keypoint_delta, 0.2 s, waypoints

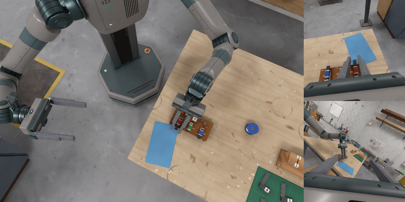R -269 687 108, 99 7 -10, -6 -41 -91, 128. L 108 888 102, -29 76 -58, -89 0 45, 28. Camera 949, 0 97 25, 100 0 0

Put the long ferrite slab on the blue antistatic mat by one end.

R500500500500500500500500500 L500500501501501499501500499
